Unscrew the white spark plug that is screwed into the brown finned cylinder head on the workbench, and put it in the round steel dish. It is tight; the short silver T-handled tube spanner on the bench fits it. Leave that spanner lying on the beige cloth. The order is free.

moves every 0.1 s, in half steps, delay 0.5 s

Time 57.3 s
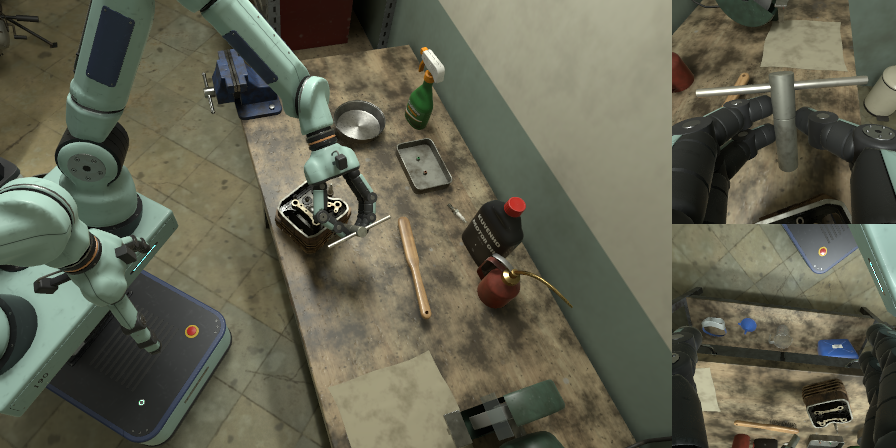C559 R433686320516598506464500593152t500408677i515590679m485590679e352594265 L526701363539562432413500450016t500521676i515482677m485483678e432602427

L513502449515492511500
L513502447515492511500e524502454
L513502449515492509500e524504454
L513506447515490509500e527506446
L514516433515490511500e533510427
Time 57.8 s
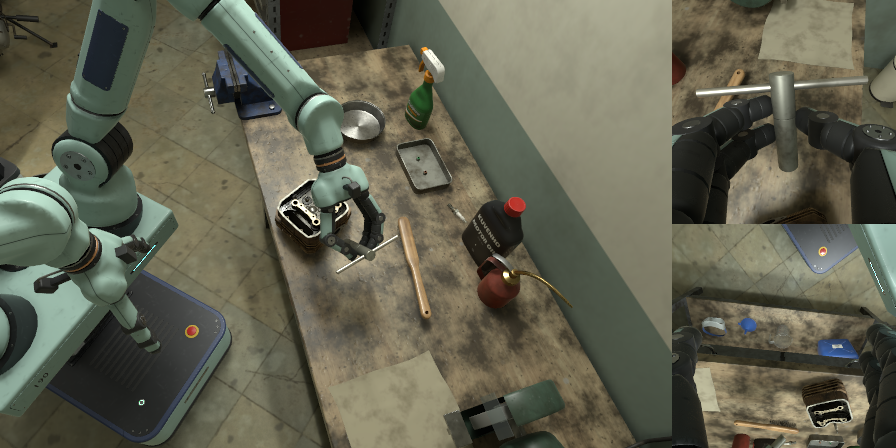C559 R433686320516598506464500593152t500408677i515590679m485590679e352594265 L530701350536576445417500445016t500521676i515482677m485483678e435601420

L518526419515488511500e538518411
L521532410515486511500e545526406
L523534404515486511500e551538404
L523538400515486513500e550548396
L523538400515486513500e545556388
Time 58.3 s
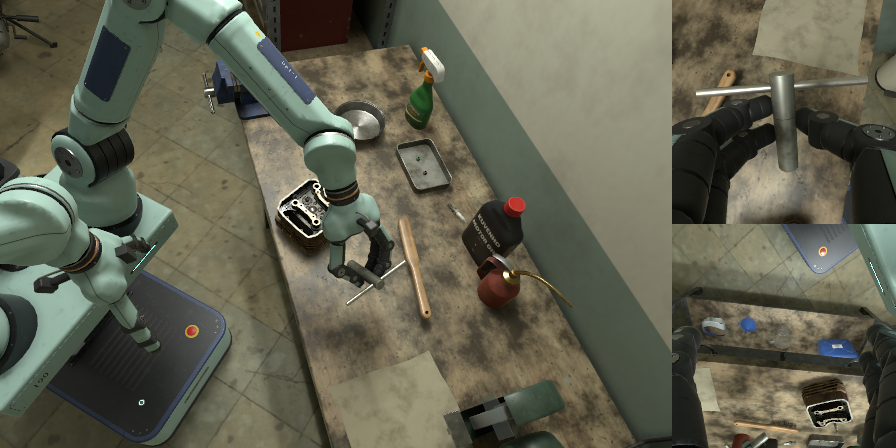C559 R432686320516598506464500593152t500408677i515590679m485590679e352594265 L533703337532585458421499439016t500521676i515482677m485483678e443602405

L523534404515486513500e536562389
L520532412513486511500e532568397
L517528425509488509500
L516522437507490509500
L516518441507492509500
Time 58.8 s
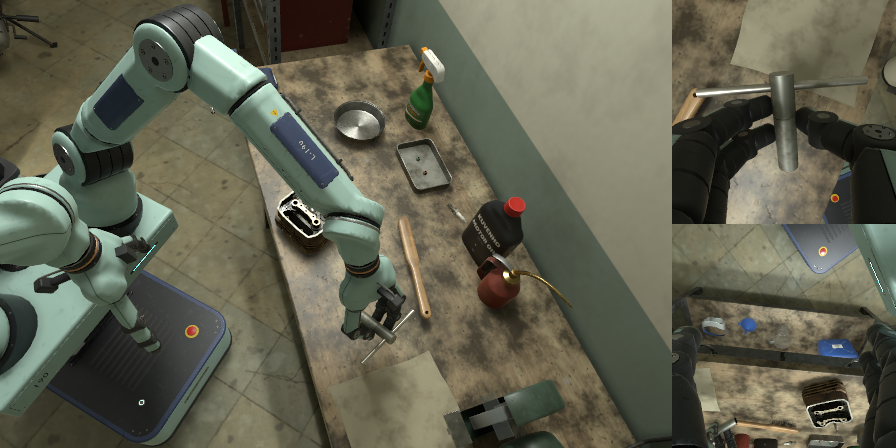C559 R433686319516598506464500593152t500408677i515590679m485590679e352594265 L540714309524594476430499429016t500521676i515482677m485483678e456614378

L516522441507492507500
L515532447505494507500
L514540453503494506500i500520491
L515550467502496504500
L512556479
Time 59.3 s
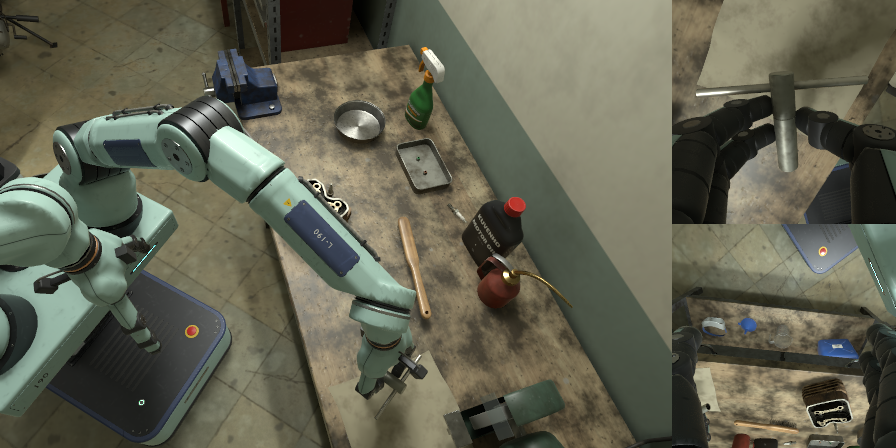C559 R433686320516598506464500593152t500408677i515590679m485590679e352594265 L544721291516598487437500422016t500521676i515482677m485483678e463633354

L509550491
L506536499500500498500
L504522500
L500514500
L500506500
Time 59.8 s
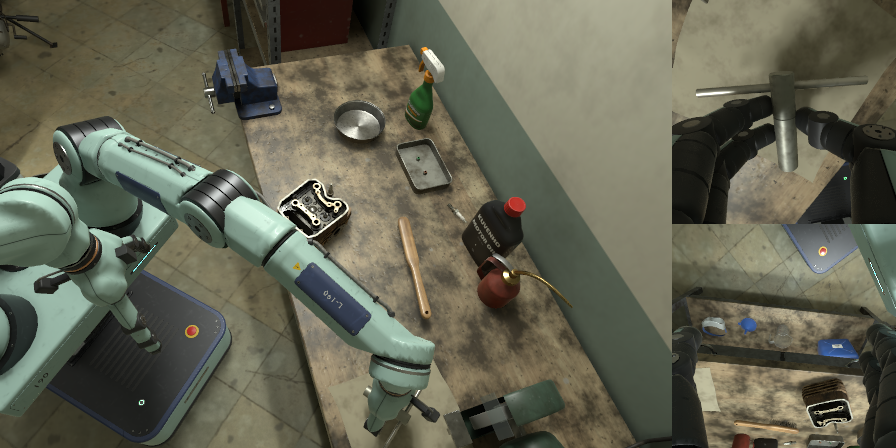C559 R433686319516598506464500593152t500408677i515590679m485590679e352594265 L547733281512599491440500420016t500521676i515483677m485483678e468654342

hold
hold
hold
Lt500487495i500511496m500511496
L498496500t500499500i500501500m500501500
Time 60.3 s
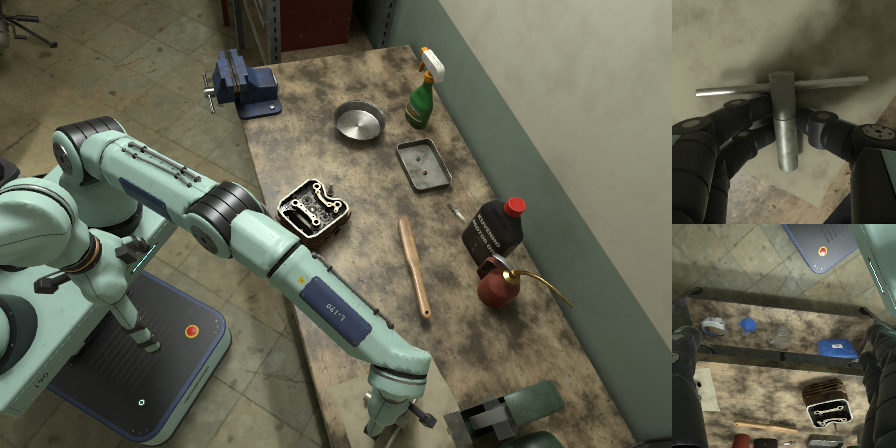C559 R433686320516598506464500593152t500408677i515590679m485590679e352594265 L547739281512599491440500420016t500521676i515483677m485483678e469657341

Lt500501500i500499500m500499500
L498492500
L498478502t500500499i500499499m500499499
L496460504i500499500m500499500
L493442505t500506500i500493500m500493500
L491432509t500506501i500493501m500492501
L488432523500496502500t500504501i500494501
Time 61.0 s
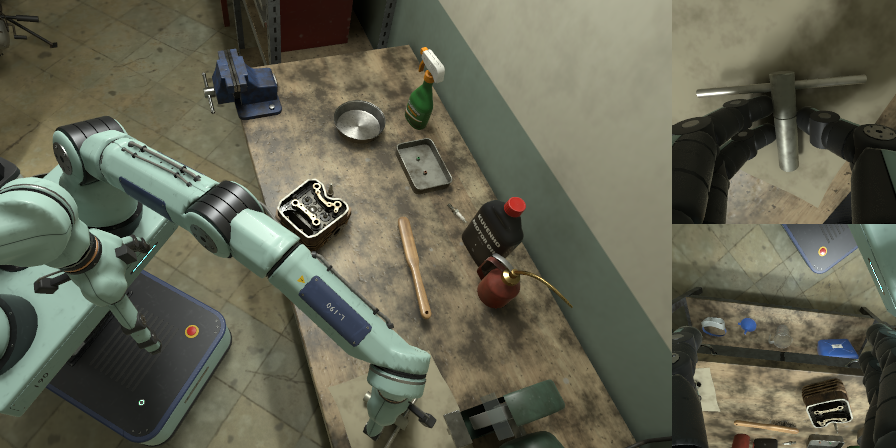C559 R433686320516598506464500593152t500408677i515590679m485590679e352594265 L547739281513599491440500420020t500523677i515481678m485481678e469657341

L484440541502492502500
L482456563502488502500
L480470583502484502500i500499500
L479476598502480504500
L475476612504478504500
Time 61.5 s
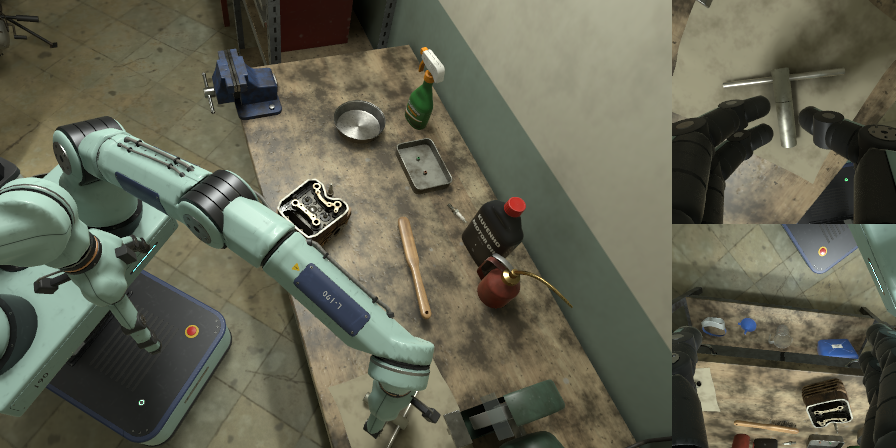C559 R433686319516598507464500593152t500408677i515590679m485590679e352594265 L546725283513599490440500420030t500527676i515475678m485475678e466647344

L475476622503476506500
L472474624503474506500
L474474624503474506500
L474474624503474506500
L474476624504474504500
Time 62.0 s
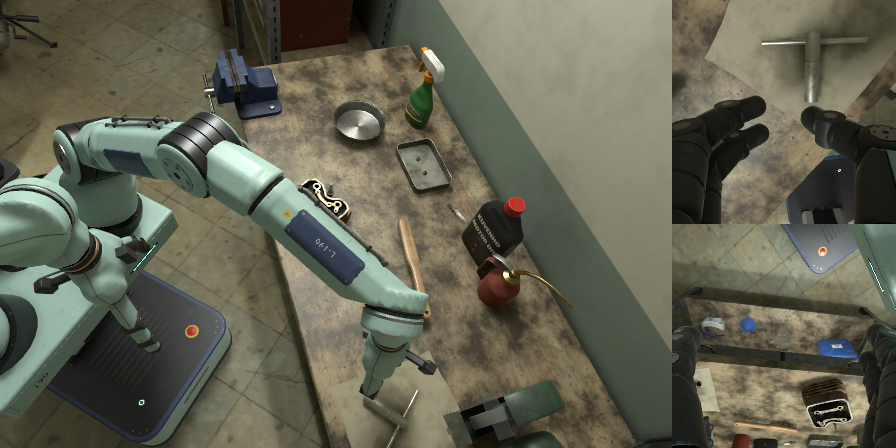C559 R433686320516598507464500593152t500408677i515590679m485590679e352594265 L540715307512599494454500411032t500528677i515473678m485474678e460625359

L474478626502474504500
L474484626501476506500
L474492626501476506500
L472502624503474506500
L470510624501474506500
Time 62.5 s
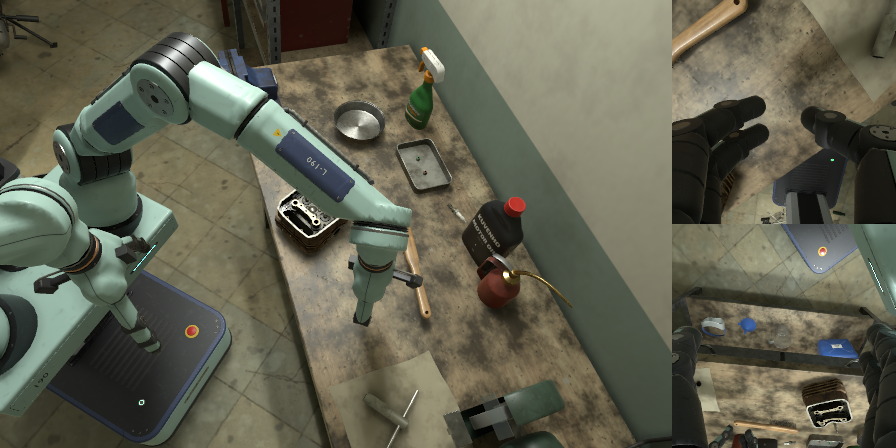C559 R433686319516598507464500593152t500408677i515590679m485590679e352594265 L534709337509600497475500403032t500528677i515473678m485473678e451610378

L470514624501476506500
L470514626501476506500
L473514618501478506500
L476512602500480504500
L483508577500484502500
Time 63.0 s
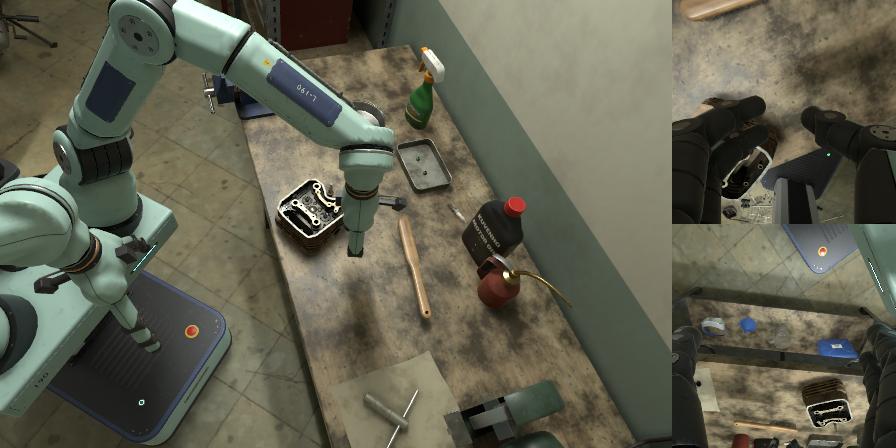C559 R433686320516598507464500593152t500408677i515590679m485590679e352594265 L526707370505600499498500400032t500528677i515473678m485473678e443603396

L487506551502490502500
L493502528502494502500
L497502510
L500500502
hold
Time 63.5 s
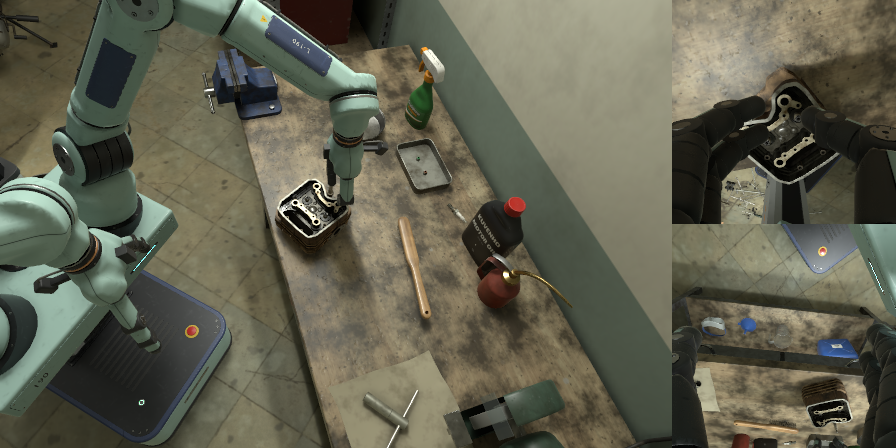C559 R433686320516598507464500593152t500408677i515590679m485590679e352594265 L519711402501600499519499402032t500528677i515473678m485473678e439601408

hold
L500512500t500496500i500503500m500504500
L500524502t500495500i500505500m500506500
L500534502t500495500
L500534500t500496500i500505500m500505500
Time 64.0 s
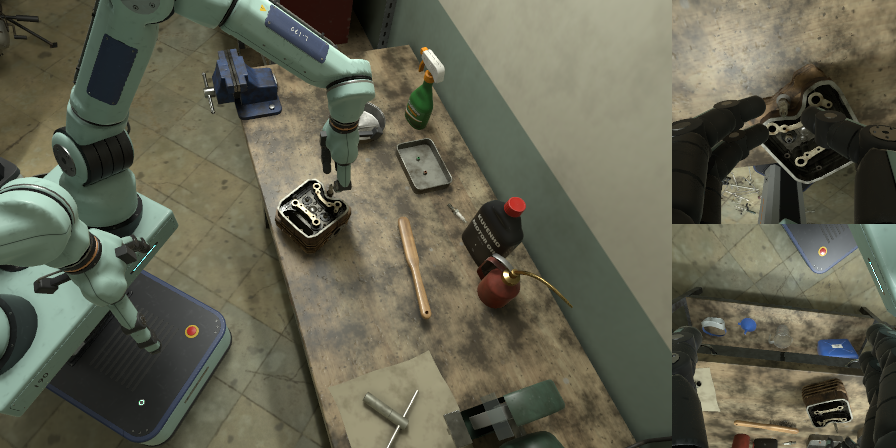C559 R433686320516598506464500593152t500408677i515590679m485590679e352594265 L518711406500600500522500402032t500528677i515473678m485473678e439601409

L500530500t500497499i500502499m500503499
L498524500t500491497i500506498m500507498
L498516500t500499500i500500501m500501500
L500510500t500496499i500503500m500503499
Lt500503502i500499501m500498501
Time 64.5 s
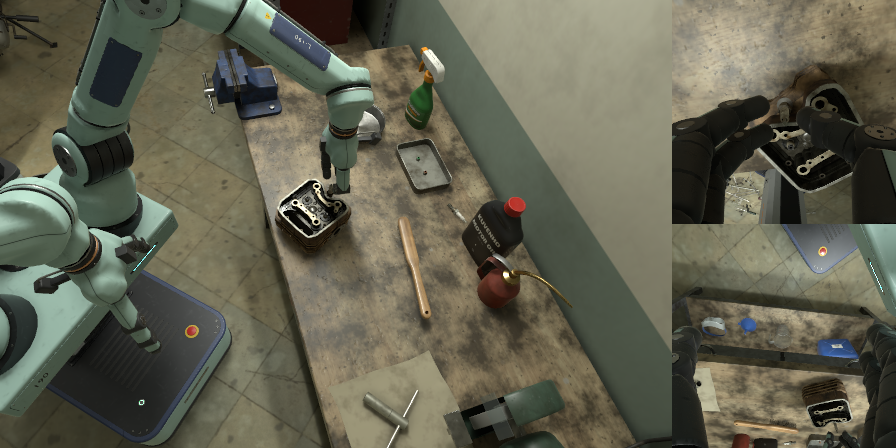C559 R433686320516598506464500593152t500408677i515590679m485590679e352594265 L518717406500600500522500402021t500522677i515478678m485479678e442602407

hold
Lt500503501
L500500500
Lm500499500
Lt500497500i500503500m500503500
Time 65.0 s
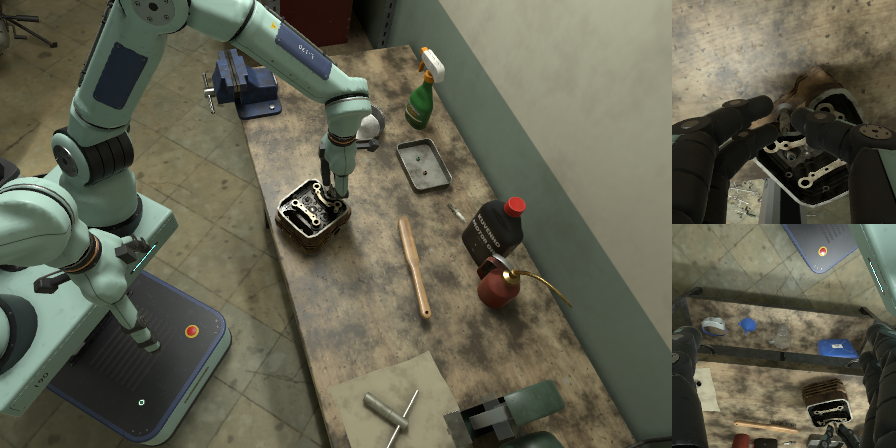C559 R433686320516598506464500593152t500408677i515590679m485590679e352594265 L518722406500600500522500402013t500518676i515481678m485483677e443603407

Lt500496500i500505500m500505500
hold
Lt500496500i500505500m500505500
Lt500496500i500505500m500505500
Lt500496500i500505500m500505500
Lt500501500i500505500m500501500
Lt500499500i500501500m500502499
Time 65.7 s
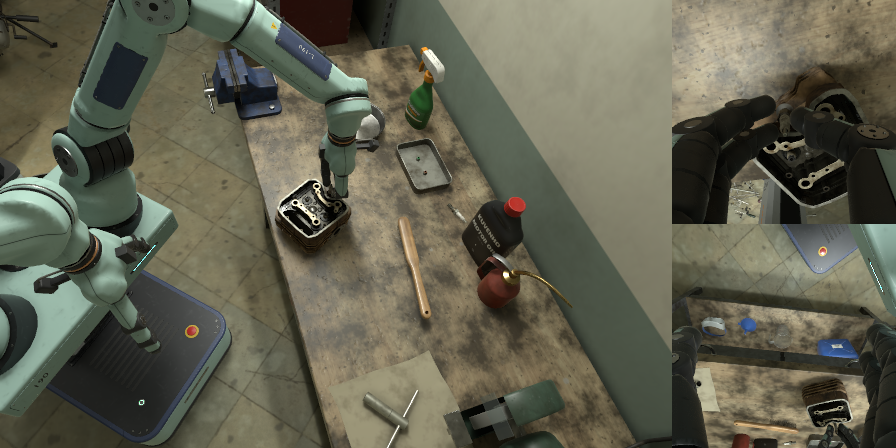C559 R433686320516598506464500593152t500408677i515590679m485590679e352594265 L518722406500600500522500402008t500515676i515485678m485486678e443603407

Lt500490496i500506497m500509496
Lt500479490i500513493m500517492
Lt500474485i500518490m500522489
Lt500477487i500514493m500523489
L500496500t500480490i500510496
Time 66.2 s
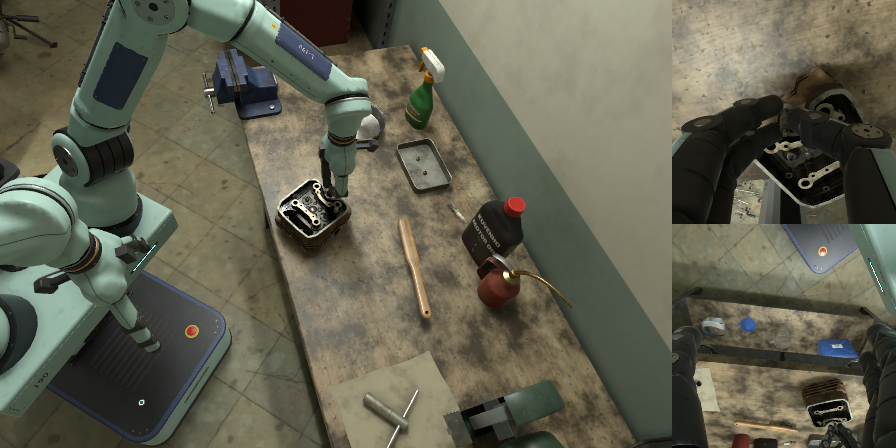C559 R433686320516598506464500593152t500408677i515590679m485590679e352594265 L518722406500600500522500402002t500514677i515491678m485488679e443603407

L500492500t500486493i500505498m500518492
L500486500t500491496i500501500m500514494
L500480500t500492497i500499500m500513495
L500472500i500501500
L500462500
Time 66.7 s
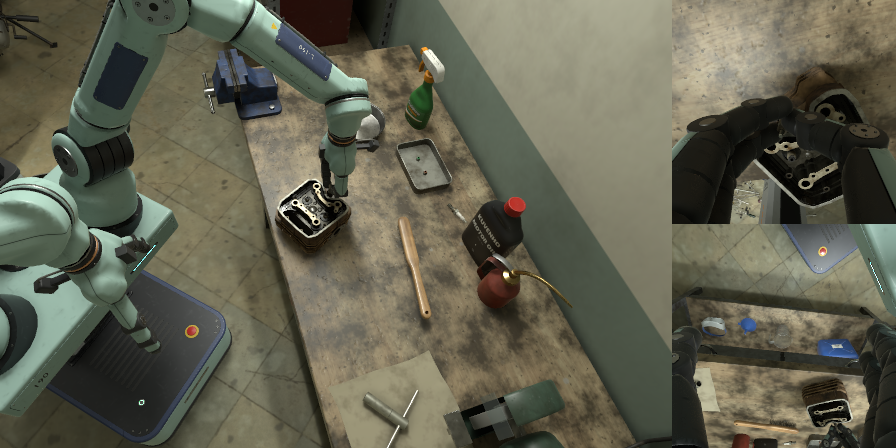C559 R433686320516598506464500593152t500408677i515590679m485590679e352594265 L518721406500600500522500402000t500509675i515499674m485488678e443603407

L501456508500500496500t500488494i500504498m500515493
L506456527503498490500t500486493i500505497m500517492
L511466553506498480500t500491496i500501499m500513495
L517478578507496469500
L519488596510496463500
